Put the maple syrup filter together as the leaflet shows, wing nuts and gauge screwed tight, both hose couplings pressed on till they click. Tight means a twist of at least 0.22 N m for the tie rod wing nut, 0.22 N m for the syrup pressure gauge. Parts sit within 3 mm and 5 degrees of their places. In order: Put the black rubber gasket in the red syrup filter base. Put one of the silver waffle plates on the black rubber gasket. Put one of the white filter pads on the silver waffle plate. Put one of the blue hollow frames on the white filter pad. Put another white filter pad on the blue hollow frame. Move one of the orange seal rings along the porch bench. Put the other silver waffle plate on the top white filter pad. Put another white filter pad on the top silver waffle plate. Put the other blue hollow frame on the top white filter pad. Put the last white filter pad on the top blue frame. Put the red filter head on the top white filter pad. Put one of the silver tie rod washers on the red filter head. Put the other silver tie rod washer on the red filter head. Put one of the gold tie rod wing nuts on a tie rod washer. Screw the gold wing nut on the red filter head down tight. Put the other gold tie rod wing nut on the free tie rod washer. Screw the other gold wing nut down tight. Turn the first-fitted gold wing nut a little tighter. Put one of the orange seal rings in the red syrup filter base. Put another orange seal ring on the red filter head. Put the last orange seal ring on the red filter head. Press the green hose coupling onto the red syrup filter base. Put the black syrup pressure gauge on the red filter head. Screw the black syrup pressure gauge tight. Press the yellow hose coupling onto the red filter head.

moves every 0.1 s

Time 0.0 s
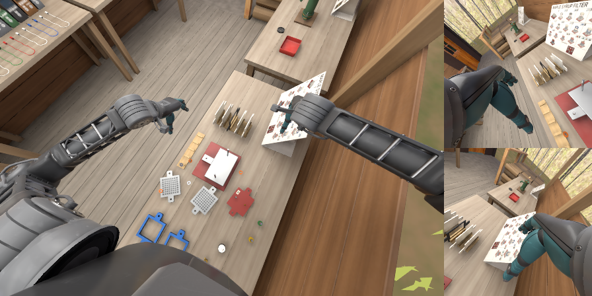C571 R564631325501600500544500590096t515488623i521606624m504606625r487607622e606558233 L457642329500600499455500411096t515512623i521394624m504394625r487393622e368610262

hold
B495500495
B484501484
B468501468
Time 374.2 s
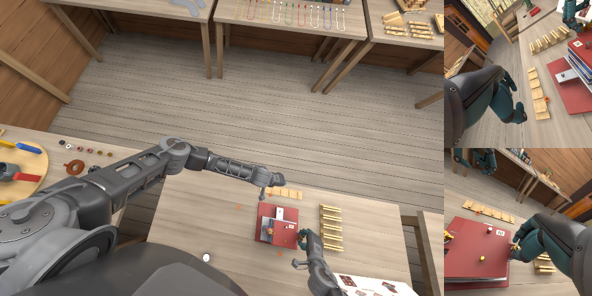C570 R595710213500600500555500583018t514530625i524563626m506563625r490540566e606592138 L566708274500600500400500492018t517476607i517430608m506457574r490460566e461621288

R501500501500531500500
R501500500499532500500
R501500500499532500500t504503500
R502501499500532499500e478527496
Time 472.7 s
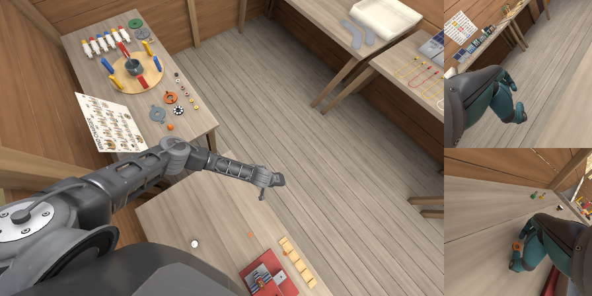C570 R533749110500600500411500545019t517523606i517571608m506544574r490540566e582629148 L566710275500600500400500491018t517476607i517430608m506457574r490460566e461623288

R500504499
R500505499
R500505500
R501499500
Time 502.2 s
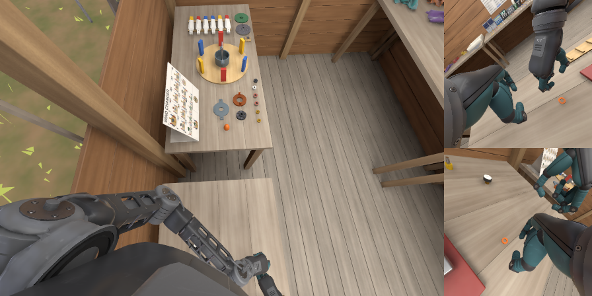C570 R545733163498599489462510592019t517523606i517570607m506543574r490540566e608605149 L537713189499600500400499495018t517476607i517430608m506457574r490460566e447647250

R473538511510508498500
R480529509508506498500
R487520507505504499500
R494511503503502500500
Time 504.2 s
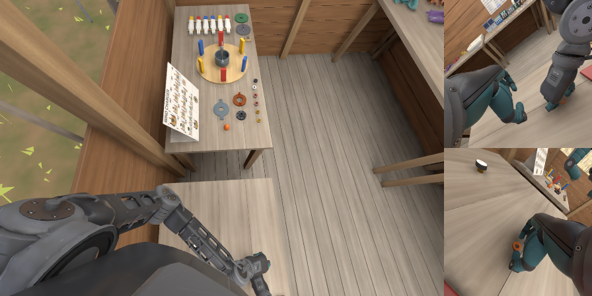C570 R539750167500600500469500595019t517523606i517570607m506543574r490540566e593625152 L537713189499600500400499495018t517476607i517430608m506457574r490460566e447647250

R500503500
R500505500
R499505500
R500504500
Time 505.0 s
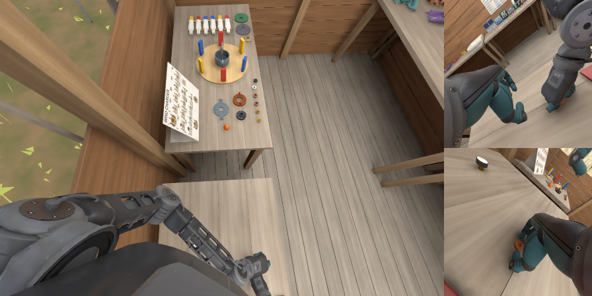C570 R538753167500600500469500595019t517523606i517571607m506543574r490540566e591627153 L537713189499600500400499495018t517476607i517430608m506457574r490460566e447647250

hold
hold
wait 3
R501500502
Rt500505500i500496501
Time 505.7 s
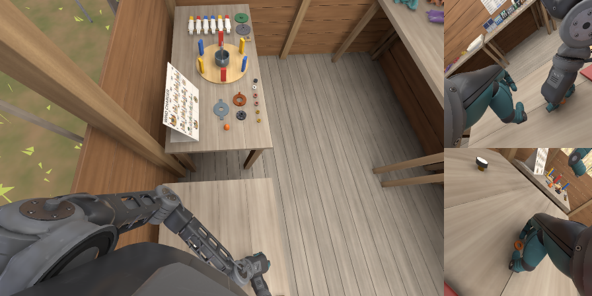C570 R539752167500600500469500595019t517523606i517571607m506543574r490540566e591627153 L537713189499600500400499495018t517476607i517430608m506457574r490460566e447647250

hold
R500501500i500495500
Rt500502500i500495500
Ri500495500
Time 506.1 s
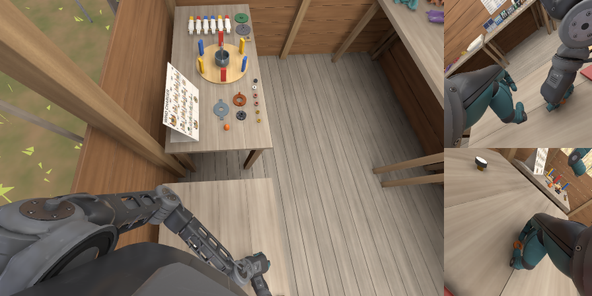C570 R539752167500600500469500595012t517528606i517566608m506543574r490540566e591627153 L537713189499600500400499495018t517476607i517430608m506457574r490460566e447647250

Rt500499500i501495500
Rt500496500i501495500
Ri501495500
Rt500501500i499500500
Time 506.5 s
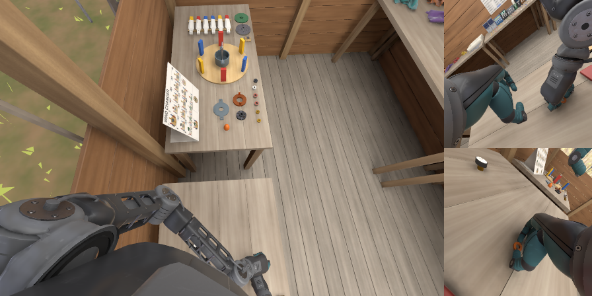C570 R539753167500600500469500595011t517525606i519559607m506543574r490540566e591627153 L537713189499600500400499495018t517476607i517430608m506457574r490460566e447647250

Rt501505499i500499499m500500498r500500499
R500501500t500506499i500499499m500500497r500500497
Rt500505499i500497499m500500497
Rt500503499m500500497r500500497
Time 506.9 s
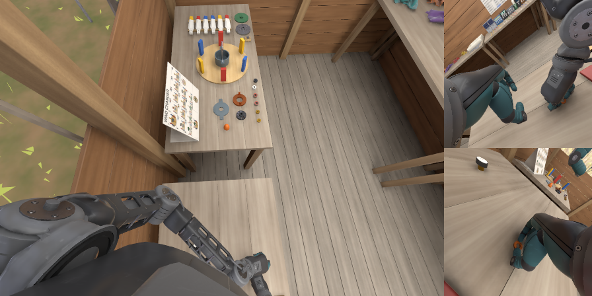C570 R539752167500600500469500595008t517529607i518561607m507544571r490540563e591627153 L537713189499600500400499495018t517476607i517430608m506457574r490460566e447647250

Rm500500497r500500497
Rm500500497
Rm500500497r500500497
hold
Rm500500497r500501498
hold
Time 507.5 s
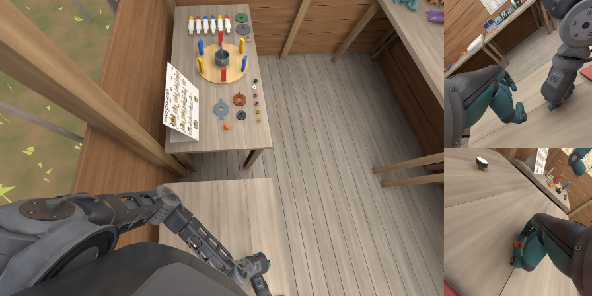C570 R539752167500600499469500595008t517529607i518561608m507544567r490541559e591627153 L537713189499600500400499495018t517476607i517430608m506457574r490460566e447647250

R500499502
R500495502m500501499r500501499
R500488501
R500480500t500503499i501494498
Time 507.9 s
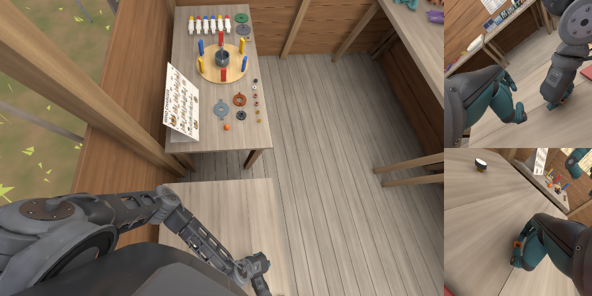C570 R539751167500600500469500595008t517530607i518561608m507544565r490542558e593625152 L537713189499600500400499495018t517476607i517430608m506457574r490460566e447647250

R498471496500503500500
R495462488500508500500
R490455476500514500500 L496500496
R487453468500519500500 L488500488500501500500
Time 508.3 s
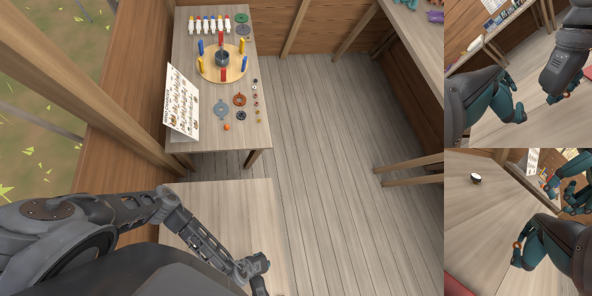C570 R537735162500600499480501598008t517530608i518560608m507545565r490542557e598616145 L537713189500600500400500495018t517476607i517430608m506457574r490460566e447647250

R483455462501524500500e496488479 L478501477500503500500
R481459457501527500500e488496479 L469501468500504500500
R480465454500530499500e480501477 L462501462500504500500
R478472451500532499500e471506476 L459501458500505500500
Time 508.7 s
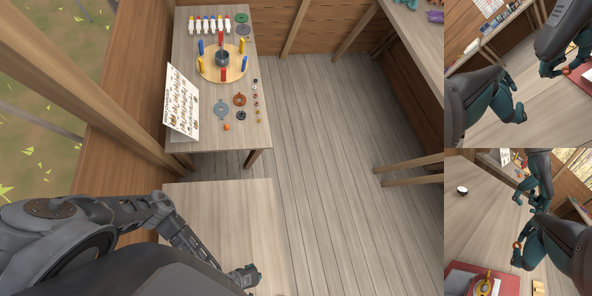C570 R529717145500600500518500598008t517530608i518560608m507545565r490542557e594612136 L525713176500600500400500500018t517476607i517430608m506457574r490460566e441649245

R477481449500533500500e464510475 L459501458500505500500e475503475
R477489449500533500500e458512476 L459501458500505500500e472503472
R477497449500532499500 L459501458500505501500e468501469
R477503451500532499500 L462501461500505500500e472498471
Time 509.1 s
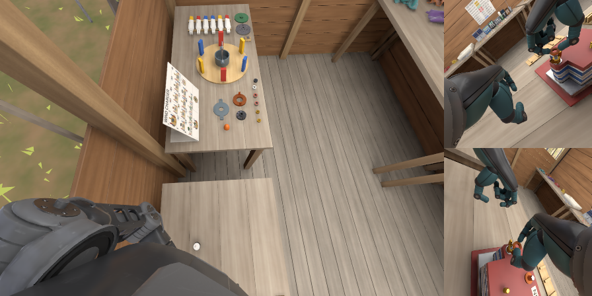C570 R520712125500600500560500580008t517530608i518560608m507545565r490542557e578617127 L508714159499600500400500508018t517476607i517430608m506457574r490460566e430650234

R480505455500529500500 L466501466500504500500e473496473
R485505467500522500500 L476500476500503500500e479496479
R491504479500514499500 L486500486
R495502490500507499500 L494501494500501500500
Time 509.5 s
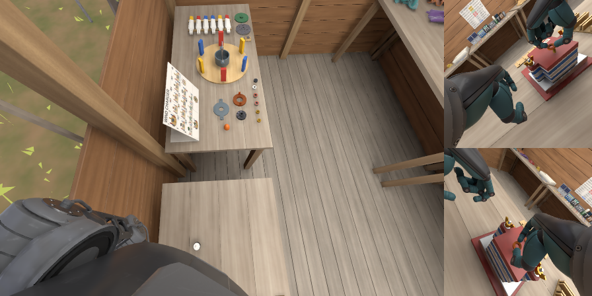C570 R514713110500600501583500556008t517530608i518560608m507545565r490542557e563619121 L497714148499600500401499512018t517476607i517430608m506457574r490460566e421648226

R498501496499503500500 L497501497
hold
hold
hold
hold
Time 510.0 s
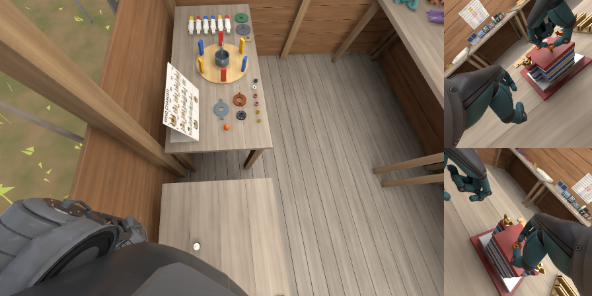C570 R513714109500600500584500554008t517530608i518560608m507545565r490542557e562619121 L496714147499600500401499512018t517476607i517430608m506457574r490460566e421648225

hold
R501501500502500500500
R503503500504500502500
R503504499505500503500
R504505500505500503500t500503497i501496498
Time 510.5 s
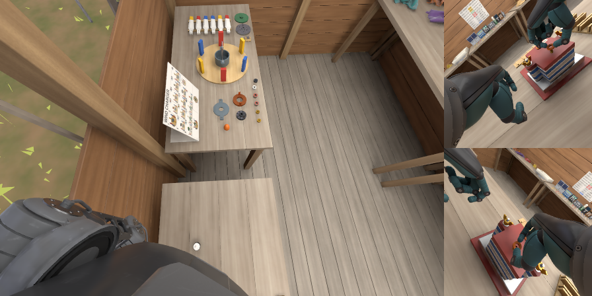C570 R514715109498600505584499554008t517530608i518560608m507545565r490542557e562619121 L496714147499600500401499512018t517476607i517430608m506457574r490460566e421648225

R501505500504500503500
R501506500
R500506500
R500506500
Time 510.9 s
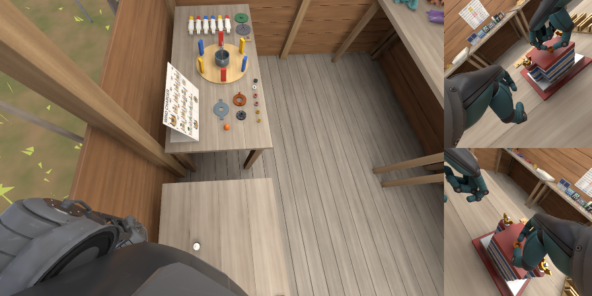C570 R514717109495600508584500554007t517530607i518561608m507545565r490542557e561620121 L496714147499600500401499512018t517476607i517430608m506457574r490460566e421648225

R500505500
R500505500
R500506500
R500506500
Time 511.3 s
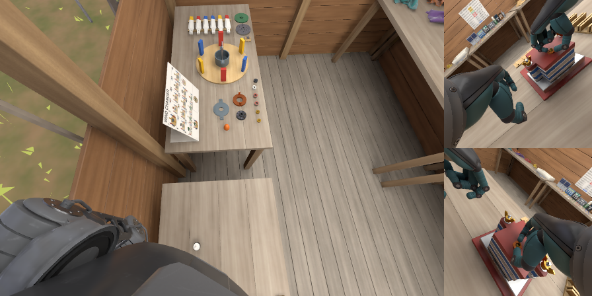C570 R514720109495600508584500554007t517530607i518561608m507545565r490542557e560620122 L496714147499600500401499512018t517476607i517430608m506457574r490460566e421648225

R500505500
R500500500
hold
hold
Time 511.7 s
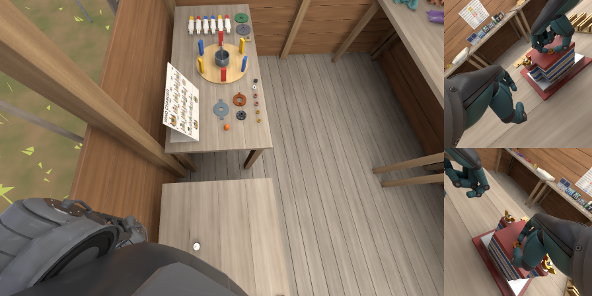C570 R514720109495600508584500554007t517530607i518561608m507545565r490542557e559621122 L496714147499600500401499512018t517476607i517430608m506457574r490460566e421648225

hold
hold
hold
R500499500
Rt500501499i500498499
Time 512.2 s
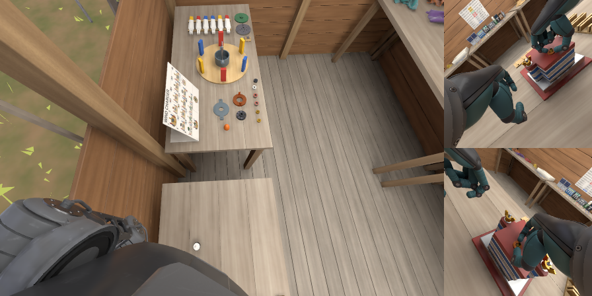C570 R514720109495600508584500554007t517530607i518561608m507545565r490542557e559621122 L496714147499600500401499512018t517476607i517430608m506457574r490460566e421648225

Rt500499500i500501500
R500499500t500497501i500503500
R500496500t500495501i500505500
R500491500t499494500i499508500m500499504r500499503
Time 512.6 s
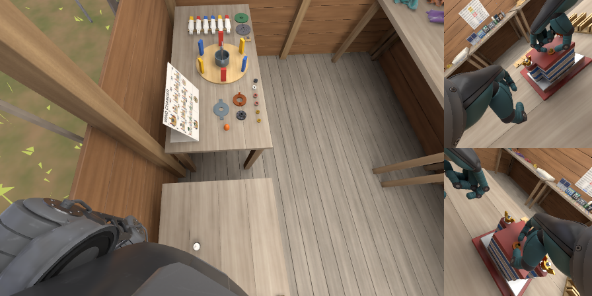C570 R514719109495600508584500554013t517527607i518565608m507545565r490542557e560620121 L496714147499600500401499512018t517476607i517430608m506457574r490460566e421648225

R500486500m500500506r500499505
R501484500t500498499m500500506r500498506
R500484500m500500505r500499505
R500486500m500499504r500499504
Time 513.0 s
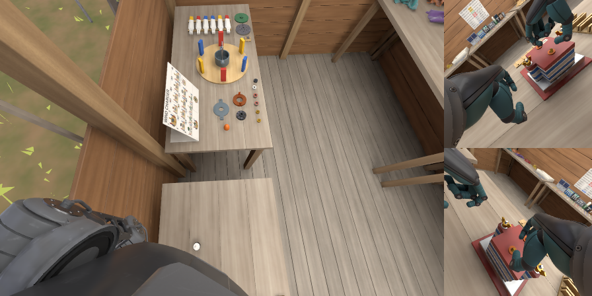C570 R514712109495600508584500554018t517524606i517570608m507544572r490540564e563617120 L496714147499600500401499512018t517476607i517430608m506457574r490460566e421648225

R500491500r500500502
R500496500r500500501
hold
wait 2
R500499500
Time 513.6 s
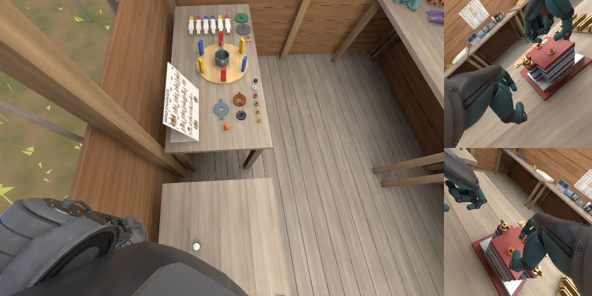C570 R514710109495600508584500554018t517524606i517570608m507543574r490540566e564616120 L496714147499600500401499512018t517476607i517430608m506457574r490460566e421648225

Re502504501 L500499500e499504500
Re504507500 Le498509501
Re506509499 Le497513501
Re507509497 Le497516501
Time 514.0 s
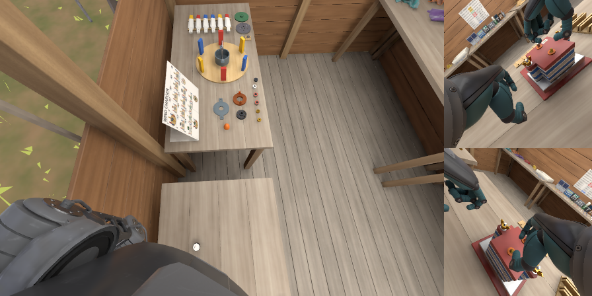C571 R514709104495600508584500554018t517524606i517570608m507543574r490540566e565617114 L496712142499600500401499513018t517476607i517430608m506457574r490460566e420650221

Re507511497 Le497518500
Re508512497 Le497519500
Re507512498 Le497519499
Re507512498 Le498518499
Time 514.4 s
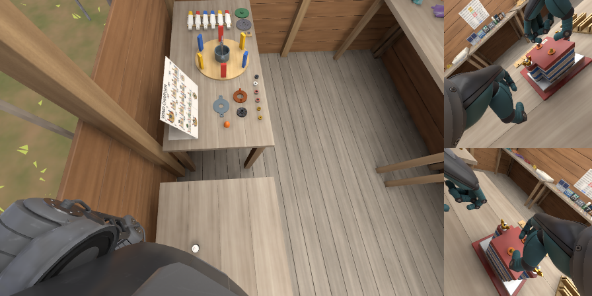C571 R515697109495600508584500555018t517524606i517570608m507543574r490540566e570611119 L497701147499600500401499511018t517476607i517430608m506457574r490460566e419646225

R500500500e505511498 Le498516499
Re504509498 Le499513499
R500501499e503506499 L500501500e499510499
Le500505499
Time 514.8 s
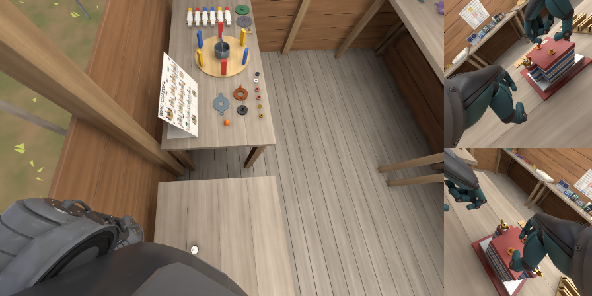C571 R513691110495600508585500553018t517524606i517570608m507543574r490540566e570607118 L495694148499600499401499513018t517476607i517430608m506457574r490460566e417645227

L500501500
hold
hold
hold
B502501494
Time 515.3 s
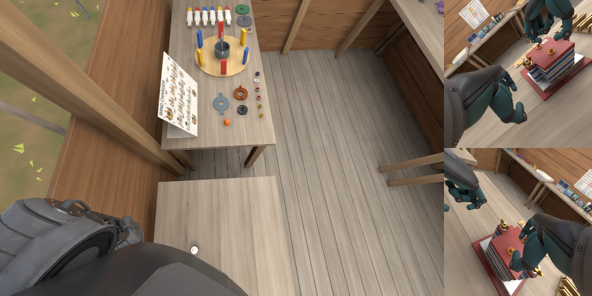C571 R513690110495600508585500553018t517524606i517570608m507543574r490540566e570607118 L495694148499600500401499513018t517476607i517430608m506457574r490460566e417645227

B506504484
R500500501 B511506471
B516509460
B519512450
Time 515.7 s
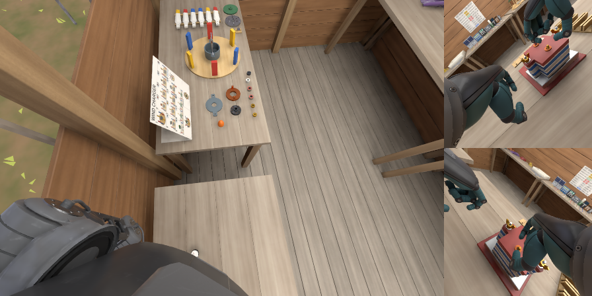C571 R509690106496600508585500552018t517524606i517570608m507543574r490540566e566607114 L492694145499600500401499514018t517476607i517430608m506457574r490460566e415645225

B522515441
B525518433
B526521427
B527523423
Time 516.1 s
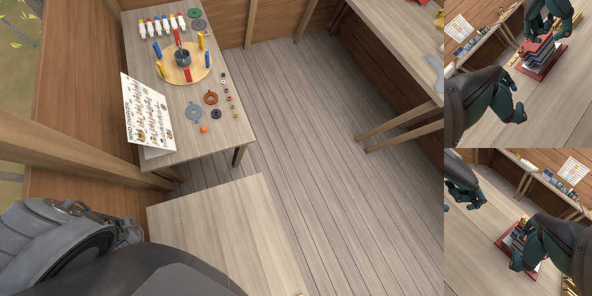C571 R513688110496600508586500552018t517524606i517570608m507543574r490540566e570605117 L496692148499600500401499515018t517476607i517430608m506457574r490460566e420643228

B526525420
B525528420
B523529421
B520528424
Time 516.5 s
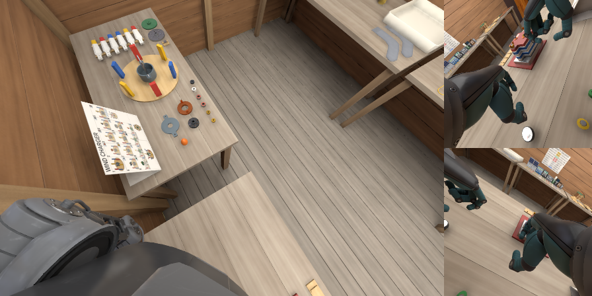C571 R512690114496600508586500551018t517524606i517570608m507543574r490540566e569607121 L495694153499600500401499515018t517476607i517430608m506457574r490460566e419645234

B517527429
B514525436
B511522444
B508519453
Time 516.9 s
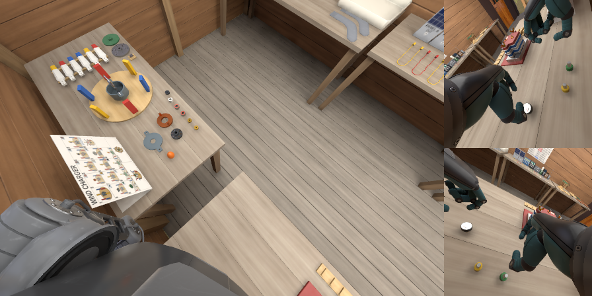C571 R517688110495600508585500552018t517524606i517570608m507543574r490540566e574605118 L499691148499600500401499514018t517476607i517430608m506457574r490460566e423642228

B505515463
B503510475
B502505487
hold
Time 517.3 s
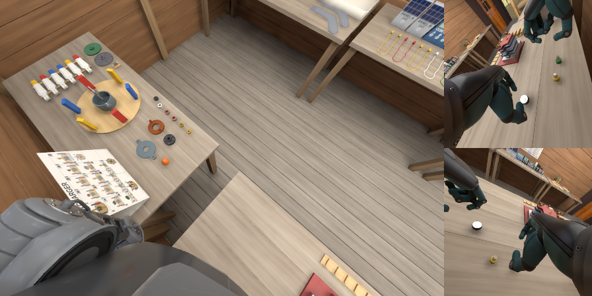C571 R515693109495600508584500554018t517524606i517570608m507543574r490540566e572610118 L497696147499600500401499512018t517476607i517430608m506457574r490460566e419647225

hold
hold
hold
hold
Rt500499501i499501502m500500501
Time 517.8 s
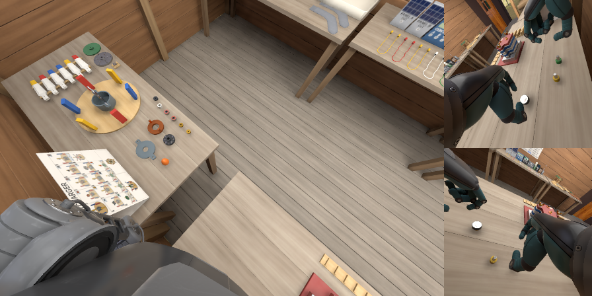C571 R515692109495600508584500554018t517524606i517570608m507543574r490540566e573610118 L497696147499600500401499512018t517476607i517430608m506457574r490460566e419647225

Rt501494510i500509511m499502514
Rt501481517i501523517m498513535
Rt501472515i505530513m499543547
Rt498472506i507524504m501554535
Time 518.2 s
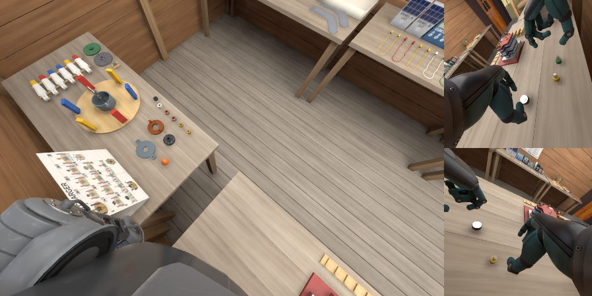C571 R516693109495600508584500554054t518506623i518594625m505556610r490540566e573610118 L497696147499600500401499512018t517476607i517430608m506457574r490460566e419647225

Rt499483501m502548516
Rt497492499i503504499m501526502
Rt498497500i501503499m500512500
hold
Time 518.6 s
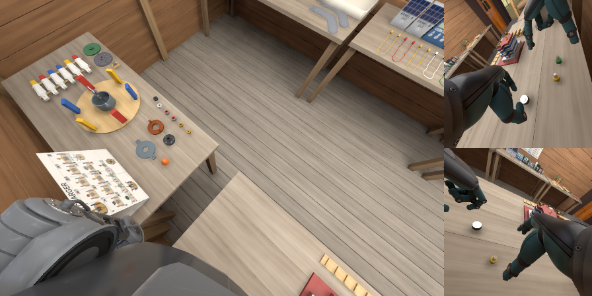C571 R516693109495600508584500554096t515489623i523604625m506605625r490540566e573610118 L497696147499600500401499512018t517476607i517430608m506457574r490460566e419647225

Rt500499500
Rt500503501i500497501m500497500
R502505497500492499500t500511501i500488501m500488500
R505512493500483499500t500512501
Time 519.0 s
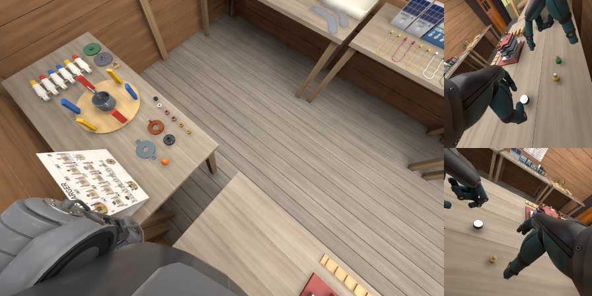C571 R516693109495600508582499558094t515492624i523600626m506602625r490540566e573610118 L497696147499600500401499512018t517476607i517430608m506457574r490460566e419647225

R508518489499475498500t500512500i500491499m500488500
R509521487499469498500t500510500i500492499m500488500
R510523487499466498500t500512500i500490500m500488500
R510523487499466498500t500513500i500488500m500488500e507508510
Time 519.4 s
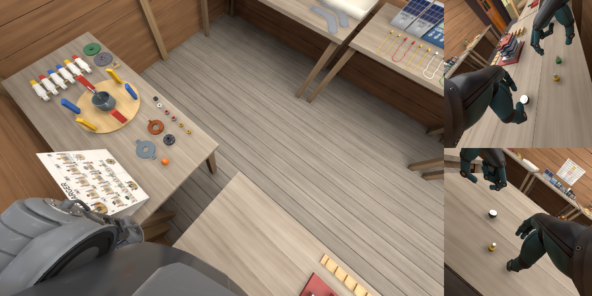C571 R520703103496600504545498589060t515509625i523584626m506584625r490540566e575612121 L497696147499600500401499512018t517476607i517430608m506457574r490460566e419647225

R510523486499467497500t500511500i500488500m500489500e506509510
R510524486499467497500t500501500i500499500m500498500e506508509
R510524486498466498500t500499500i500498500m500498500e507507509
R509523487498467498500t500503500i500498500m500498500e507507510
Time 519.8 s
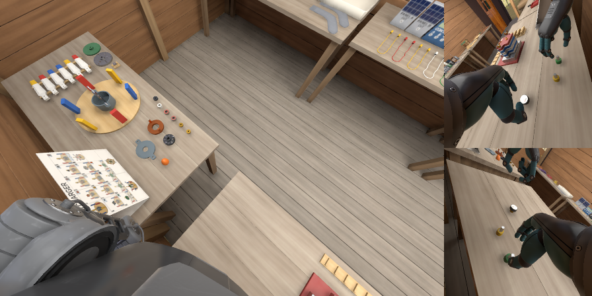C571 R524713097498600501497499600049t515514625i523578626m506578626r490540566e577615125 L497696147499600500401499512018t517476607i517430608m506457574r490460566e419647225

R508519489499472498500t500504500m500496500e505506508
R505514491499479499500t500501500i500499500m500499500e503505506
R504508494499488499500t500505499i500497499m500497499r500500499
R502504498499494500500t500501500i500499500m500499500r500500501
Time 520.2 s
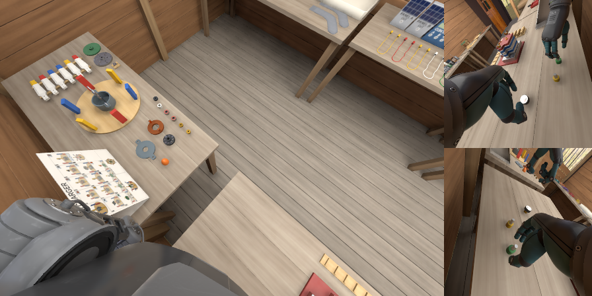C571 R527718094500600500471500596040t515519624i523574625m506574625r490540565e578618127 L497696147499600500401499512018t517476607i517430608m506457574r490460566e419647225

Rt500506499i500497499m500497499r500500499
R500500500t500499500i500501500m500501500r500500501
Rt500499500
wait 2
R501506505
